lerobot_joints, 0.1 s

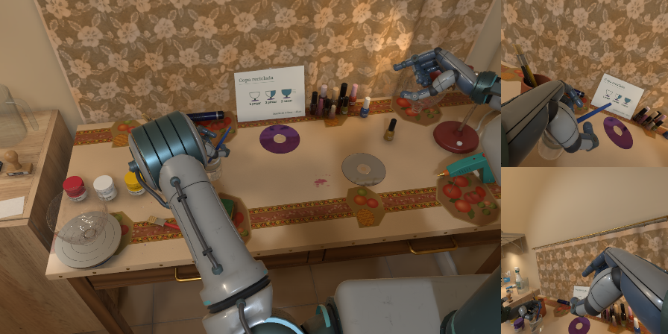R joints 128 61 44 104 49 -24 -66, 604 -104 1110, 12 89 -45, 87 13 48, 26, tips 15 14 122, 15 74 123, 7 36 87, -9 32 79, -18 32 71. L joints 119 25 -7 88 -72 53 80, 672 287 873, 44 -76 -48, -87 -50 -1, 14, tips 17 -24 104, 18 -72 105, 7 -34 80, -9 -30 74, -18 -31 66. Torso joints 776. Camera -84 227 1654, 65 -1 -76, -4 -100 -2
{"right_j1.pos": 128.3, "right_j2.pos": 61.2, "right_j3.pos": 44.4, "right_j4.pos": 103.6, "right_j5.pos": 49.0, "right_j6.pos": -24.0, "right_j7.pos": -66.0, "right_grip.pos": 28, "right_thumb_x.pos": 15.2, "right_thumb_y.pos": 14.3, "right_thumb_z.pos": 122.2, "right_index_x.pos": 15.3, "right_index_y.pos": 74.1, "right_index_z.pos": 123.3, "right_middle_x.pos": 6.5, "right_middle_y.pos": 36.0, "right_middle_z.pos": 87.2, "right_ring_x.pos": -9.0, "right_ring_y.pos": 31.6, "right_ring_z.pos": 79.3, "right_little_x.pos": -18.1, "right_little_y.pos": 32.4, "right_little_z.pos": 70.8, "left_j1.pos": 119.5, "left_j2.pos": 24.6, "left_j3.pos": -7.0, "left_j4.pos": 88.0, "left_j5.pos": -72.5, "left_j6.pos": 52.8, "left_j7.pos": 80.3, "left_grip.pos": 15, "left_thumb_x.pos": 17.3, "left_thumb_y.pos": -23.7, "left_thumb_z.pos": 104.3, "left_index_x.pos": 17.5, "left_index_y.pos": -71.5, "left_index_z.pos": 105.3, "left_middle_x.pos": 6.7, "left_middle_y.pos": -34.4, "left_middle_z.pos": 79.9, "left_ring_x.pos": -8.7, "left_ring_y.pos": -30.4, "left_ring_z.pos": 74.0, "left_little_x.pos": -18.3, "left_little_y.pos": -31.3, "left_little_z.pos": 66.4, "t1.pos": 776.0}

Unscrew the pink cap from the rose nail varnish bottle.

{"right_j1.pos": 120.0, "right_j2.pos": 59.3, "right_j3.pos": 54.0, "right_j4.pos": 101.1, "right_j5.pos": 55.3, "right_j6.pos": -11.7, "right_j7.pos": -74.9, "right_grip.pos": 19, "right_thumb_x.pos": 15.2, "right_thumb_y.pos": 19.3, "right_thumb_z.pos": 122.2, "right_index_x.pos": 15.3, "right_index_y.pos": 65.1, "right_index_z.pos": 123.3, "right_middle_x.pos": 6.5, "right_middle_y.pos": 36.0, "right_middle_z.pos": 87.1, "right_ring_x.pos": -9.1, "right_ring_y.pos": 31.4, "right_ring_z.pos": 78.3, "right_little_x.pos": -17.6, "right_little_y.pos": 33.0, "right_little_z.pos": 72.0, "left_j1.pos": 119.4, "left_j2.pos": 24.7, "left_j3.pos": -7.0, "left_j4.pos": 88.0, "left_j5.pos": -72.6, "left_j6.pos": 52.8, "left_j7.pos": 80.3, "left_grip.pos": 17, "left_thumb_x.pos": 17.5, "left_thumb_y.pos": -23.2, "left_thumb_z.pos": 104.0, "left_index_x.pos": 17.6, "left_index_y.pos": -72.5, "left_index_z.pos": 105.6, "left_middle_x.pos": 6.7, "left_middle_y.pos": -36.2, "left_middle_z.pos": 86.2, "left_ring_x.pos": -8.7, "left_ring_y.pos": -31.4, "left_ring_z.pos": 77.0, "left_little_x.pos": -18.1, "left_little_y.pos": -32.0, "left_little_z.pos": 69.7, "t1.pos": 775.9}
